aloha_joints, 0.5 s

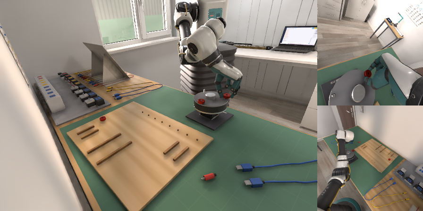R joints 51 10 73 42 -103 -53, 606 -211 109, 0 0 -100, 44 90 0, 11, tips 15 28 124, 15 63 125, 7 45 63, -10 43 56, -22 41 51. Torso joints 353. Base. Camera 1103 -545 387, -87 13 -48, 19 98 -9
[0.883, 0.169, 1.276, 0.733, -1.798, -0.933, 0.12, 0.015, 0.028, 0.124, 0.015, 0.063, 0.125, 0.007, 0.045, 0.063, -0.010, 0.043, 0.056, -0.022, 0.041, 0.051, 0.353, 0.000, 0.000, 0.000]

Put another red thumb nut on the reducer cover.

[0.754, 0.128, 1.497, 0.526, -1.688, -0.550, 0.00, 0.017, 0.040, 0.121, 0.017, 0.051, 0.122, 0.007, 0.045, 0.063, -0.010, 0.043, 0.055, -0.021, 0.041, 0.052, 0.353, 0.000, 0.000, 0.000]
